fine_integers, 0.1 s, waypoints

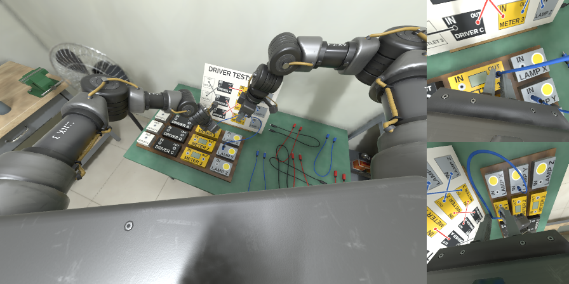R 513 -160 239, 12 23 -97, -89 45 0, 29. L 562 -60 91, 26 -40 -88, -84 -55 0, 12. Base. Camera 118 -5 733, 48 -5 -87, -9 -100 0
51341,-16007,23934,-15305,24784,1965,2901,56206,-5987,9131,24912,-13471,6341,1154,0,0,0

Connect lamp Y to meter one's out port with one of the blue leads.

49925,-17753,26777,-15229,24767,1992,2901,56148,-6027,7991,24927,-13418,6445,0,5,0,0
